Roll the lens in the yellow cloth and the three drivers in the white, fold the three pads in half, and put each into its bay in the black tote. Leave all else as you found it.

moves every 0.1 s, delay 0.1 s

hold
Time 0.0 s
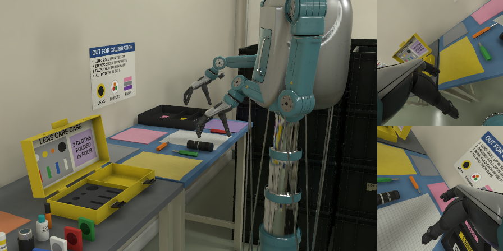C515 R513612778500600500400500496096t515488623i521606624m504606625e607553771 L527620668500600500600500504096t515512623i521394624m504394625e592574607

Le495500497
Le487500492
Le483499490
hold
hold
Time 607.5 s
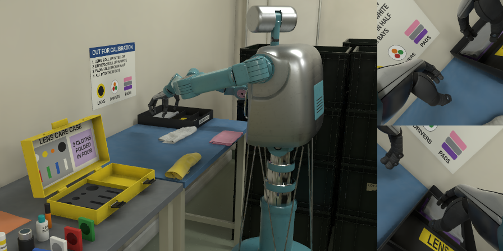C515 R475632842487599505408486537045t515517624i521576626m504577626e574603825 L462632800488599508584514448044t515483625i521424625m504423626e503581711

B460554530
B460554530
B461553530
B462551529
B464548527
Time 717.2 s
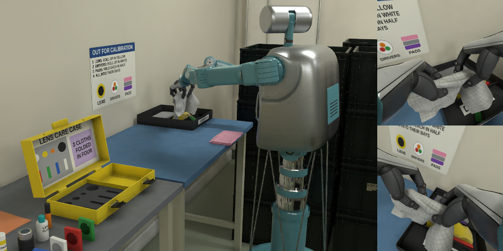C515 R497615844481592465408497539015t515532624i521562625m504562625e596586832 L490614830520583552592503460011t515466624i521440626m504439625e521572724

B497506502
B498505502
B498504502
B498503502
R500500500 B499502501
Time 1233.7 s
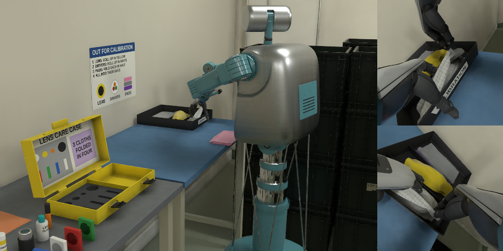C515 R522636878532594487414534537000t513543625i521550626m504549625e597588856 L518648852512599512569500428096t516512623i521394624m504394626e514589757

R502501498 L505502497
R503501499 L505502497501500501500
R503501499 L506501497
R503501499 L507501497501500501500
R503501499 L506501497501500501500
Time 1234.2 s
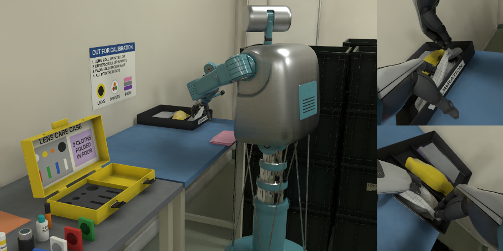C515 R523637877532594487414534537000t513543625i521550626m504549625e598588856 L521648850510598514569503428096t516512623i521394624m504394626e513591756

R503502499 L506501496501500501500
R502502498 L506501496501500501500
R502501498 L506501496501500501500
R502501499 L505501497501500501500
R502501499 L504501498
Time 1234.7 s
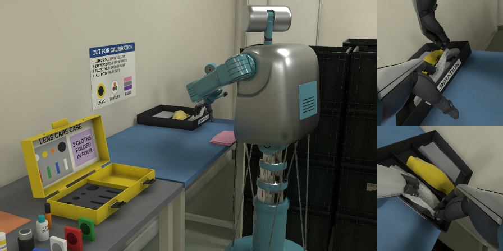C515 R525638876532594487414534537000t513543625i521550626m504549625e600589856 L524649849508598516569506428096t516512623i521394624m504394626e512593754

L503500498501500501500e498498500
R501500500
L500500500
hold
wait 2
L501500499
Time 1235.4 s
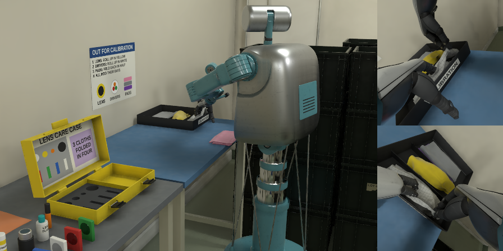C515 R525638876532594487414534537000t513543625i521550626m504549625e601590857 L525649848507598517569507428096t516512623i521394624m504394626e512592754

R501501500 L502501498500500501500
R501501499 L503501498501500502500
R501501499 L504501498
R501501499 L503501498501500502500
R501502499 L503502498501500502500
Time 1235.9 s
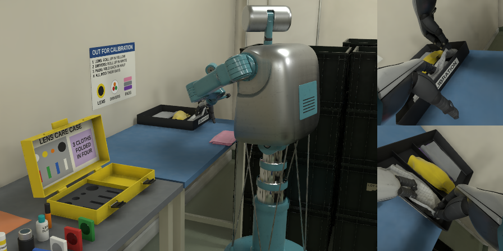C515 R526638876532594487414534537000t513543625i521550626m504549625e601590857 L526649847505598518569510428096t516512623i521394624m504394626e512593754

R501502499 L503502498501500502500
R501501499 L502501498
R501501499 L500500497
R501501499 L499500497500500501500
R501501499 L499500496
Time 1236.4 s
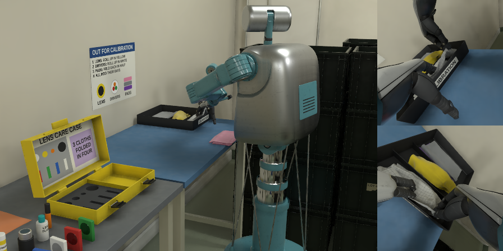C515 R526639875532594487414534537000t513543625i521550626m504549625e602590857 L527650846503598519569512428096t516512623i521394624m504394626e512594753

L499501496
L498501495
R500500500 L498500494
L498500493500500501500
L497500493
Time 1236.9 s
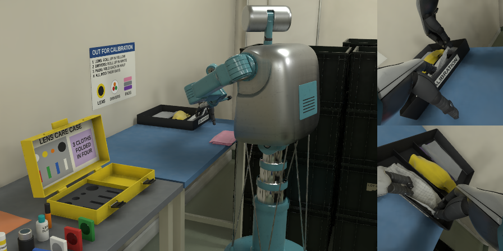C515 R526639875532594487414534537000t513543625i521550626m504549625e602591857 L526650843502598520569513428096t516512623i521394624m504394626e510595751

L497500493
L497500493
L498501493
L498501494
L498500495
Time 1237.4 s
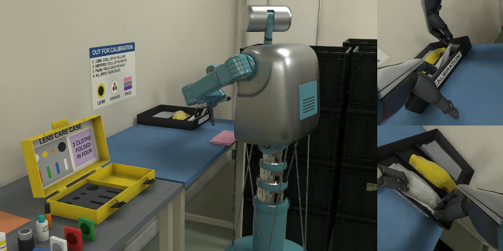C515 R526639875532594487414534537000t513543625i521550626m504549625e602591857 L525650839501598520568513428096t516512623i521394624m504394626e507595748

L498500495500499501500
L498500495
L499501497500500500500
L499500499
hold
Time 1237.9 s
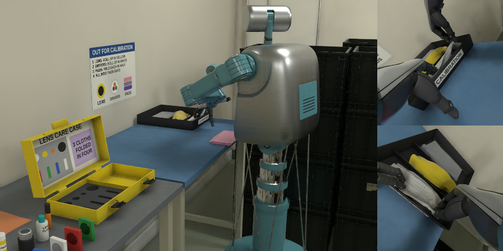C515 R526639875532594487414534537000t513543625i521550626m504549625e602591857 L524650837500598520569514429096t516512623i521394624m504394626e506596746

L500500500
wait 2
L500500498
L499500497
L498500495
L497500494500501500500e494497497
Re501497502 L497501494
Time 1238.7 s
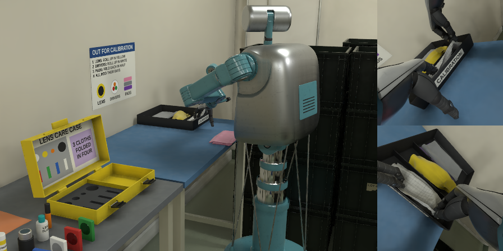C515 R526639875532594487414534537000t513543625i521550626m504549625e602591857 L523650836501598520569514429096t516512623i521394624m504394626e505596745

L498500494
L498500494
L497500494
L497501494500501500500
L497501494
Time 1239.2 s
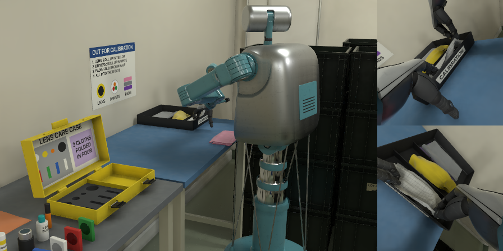C515 R526639875532594487414534537000t513543625i521550626m504549625e602590857 L522650833501598520568514428096t516512623i521394624m504394626e502596742

L498501494
L498500495
L498500494
L498501494500501500500
L498501494
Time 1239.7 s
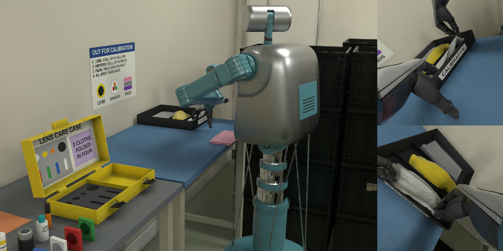C515 R526639875532594487414534537000t513543625i521550626m504549625e602590857 L521651830501598520567514428096t516512623i521394624m504394626e500596739

L498501494
L497501495
L498501495
L499501496499501500500
L498501496
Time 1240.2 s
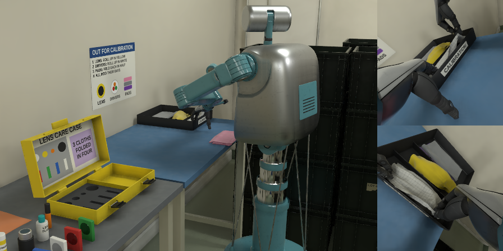C515 R526639875532594487414534537000t513543625i521550626m504549625e602590857 L520651827501598520567514427096t516512623i521394624m504394626e498596736

L498501497500500500500
L499500498
L500500499
hold
hold
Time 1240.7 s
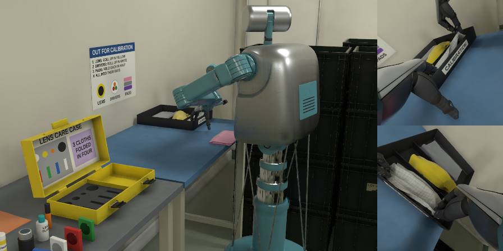C515 R526639875532594487414534537000t513543625i521550626m504549625e602590857 L519652825501598520566514427096t516512623i521394624m504394626e497596735

R499500500 L499500500 B499500500
R497500501 L497500501 B497499499
R494500502 L494500502 B495499499
R491500503 L492500503 B492499499
R489500504 L490500504e497495501 B490498498
R487500504500499500500 L488499504e497494501 B488498498
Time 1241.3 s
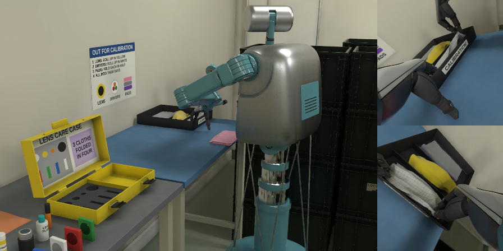C515 R526639875532594487414534537000t513543625i521550626m504549625e602589855 L519652825501598519566514426096t516512623i521394624m504394626e499596734

R486500505 L487499505500499500500e498495500 B487498498
R484499505 L485500505 B486498497
R484500505 L485500505 B486497497
R485500506500499501500 L486500505 B486497497
R486500505 L487500505500499500500 B487498497
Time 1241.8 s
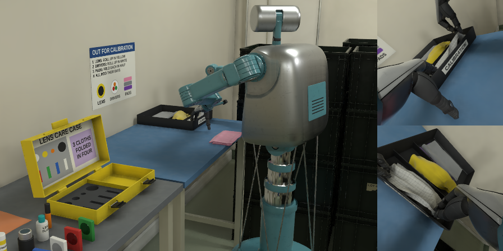C515 R526639875532594486414535537000t513543625i521550626m504549625e599585848 L519651825501598519566514426096t516512623i521394624m504394626e504594732

R487500504 L488500504 B489498498
R488499504 L490500504 B490498499
R491500504 L491500503 B492499499
R494500502 L495500502 B495500499
R496500501 L497500501
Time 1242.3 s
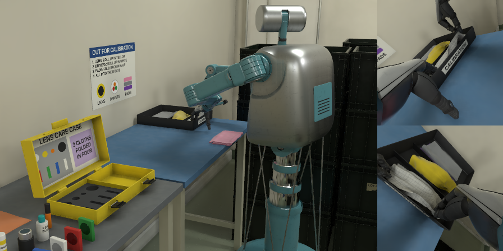C515 R527639875531594486414534537000t513543625i521550626m504549625e595580839 L519651825501598519566514426096t516512623i521394624m504394626e509593730

Li500501500
hold
hold
hold
hold
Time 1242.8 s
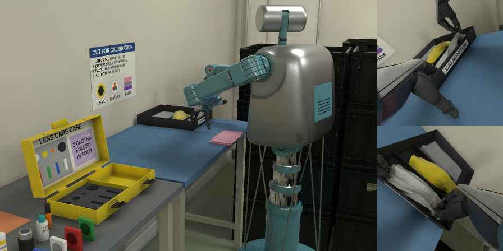C515 R526639875531594486413534537000t513543625i521550626m504549625e594579838 L519651825501598519566514426096t516512623i521395624m504394626e509593730

hold
hold
hold
R501500500501500501500
R502500500501500502500
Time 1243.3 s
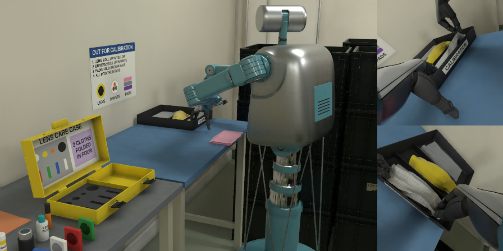C515 R526639875531594487413534537000t513543625i521550626m504549625e594579838 L519652825501598519566514426096t516512623i521395624m504394626e509593729

R503501499501500504500
R503500498501500505500
R503501498502500505500
R504501499502500505500
R504501499502500505500
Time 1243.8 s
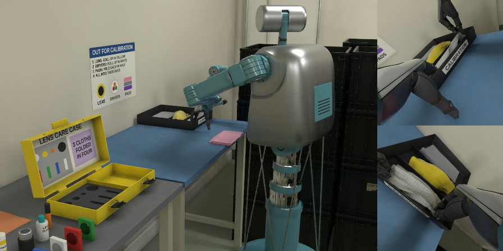C515 R527640874524597490411526538000t513543625i521550625m504549625e603585843 L519652825501598519566514426096t516512623i521395624m504394626e509593729

R504500499502500506500
R504501498502500506500
R505501498502500505500
R504500498502500504500
R503501499502500504500
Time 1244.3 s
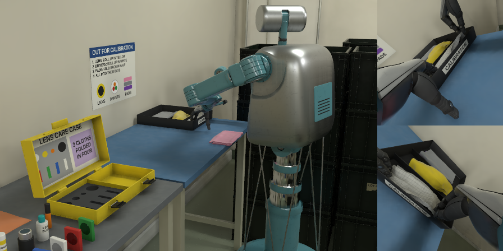C515 R529640874514599494409515539000t513542625i521550625m504549625e612590846 L519652825501598519566514426096t516512623i521395624m504394626e509593729

R502501499501500503500
R502501499500500502500
hold
hold
hold
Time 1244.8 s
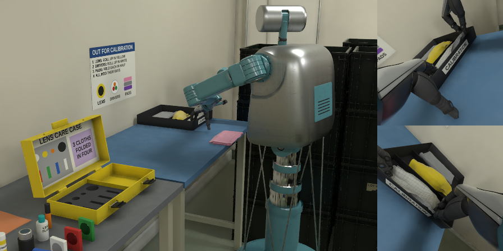C515 R530640873510599495409511539000t513542625i521550625m504549625e617592847 L519652825501598519566514426096t516512623i521395624m504394626e509593729

hold
L501500501499499500500
L503500501499497499500
L504500502498496498500
L504500501497496498500
L504500502497496499500i500502501
L504500502498496498500
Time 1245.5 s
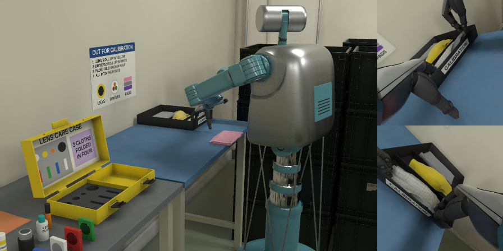C515 R530640873510599495409511539000t513542625i521550625m504549625e617592847 L520652825502599517570510429096t516512623i521394624m504394626e511593732

L504500502498496498500
L504501502497496498500i501501501
L504502502497496498500
L504502502497497498500i501503501
L504503502496497498500
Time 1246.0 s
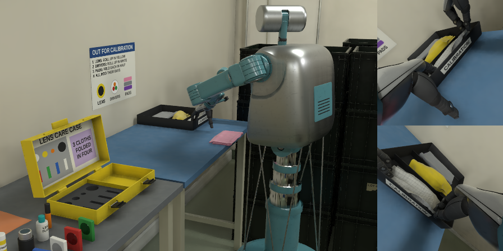C515 R530640873510599495409511539000t513542625i521550625m504549625e617592847 L521651826504599513576505436096t516512623i521391623m504394626e514593735

L504504502496497498500i501505502
Rt503509497i499495498m500500499 L504504502496497498500i501505501
Rt503504499i500499499m500502500 L504503502496498497500i501506502
R501500499500500499500t502494500i500509501m500508501 L504504501497498498500i501507502
R502501499500500498500t503499499i500504500m500503500 L503503501497498498500i501508503
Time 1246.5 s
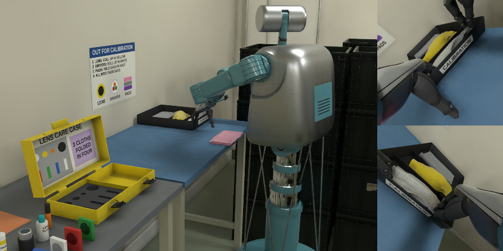C515 R530640873510599495409511539000t513542625i521549625m504550625e617592847 L522652827507599507580498441096t516512623i521394623m504394626e517592739

R502501499499500498500t504494499i500506498m500507500 L503503501i501509503
R502501500t503499499i500507499m500501500 L503504501498500499500i501510503
R503501499t502494499i501513496m500505500 L504504500i501510502
R504503499t500497500i500507500m500502500 Li501509502
R504504499501500501500t499493500i500507501m500508500 Li501509502
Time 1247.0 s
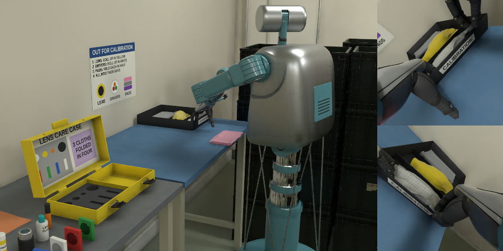C515 R531641873512599495409514539006t516536624i521558624m504557625e617592847 L522652828509600505582496443096t516513623i521398625m504394626e518592741

R503504498501499502500t499495501i500503502 Li501510503
R504504498t499490500i500507501m500510500 Li500511503
R504504499501500502500t499497500i500502500m500503500
R504505499t500493500i500506500m500506500 Li500509502
R504504499t500498500i500502500m500502500
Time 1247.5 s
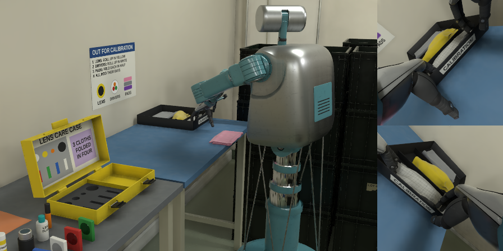C515 R533643872510599496408511539026t515526624i521567625m504567625e620594847 L521652828509600505582496443096t516513623i521401626m504394626e518592741

R504504499500500501500t500493500i500508500m500508500
R504505498t500497500i500504500m500504500
R505505498500499501500t500493500i500508500m500509500
R504504499t500497500i500502500m500502500
R504504499t500492500i500507500m500507500 Li500507501
